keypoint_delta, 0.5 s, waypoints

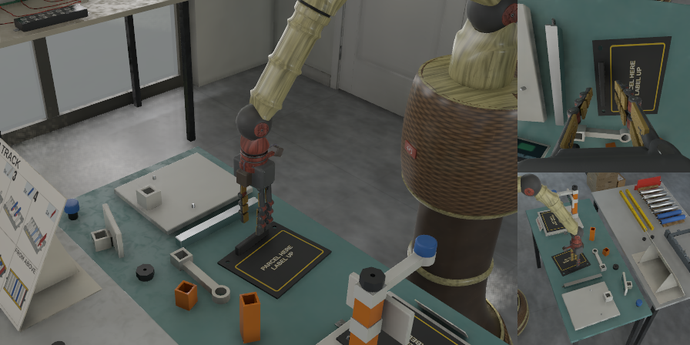R -3 965 1265, 0 100 1, 76 1 -64, 48. Base. Camera 1050, 1 55 84, 100 -1 0

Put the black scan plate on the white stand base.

R500509500498500496498500497 B500500500
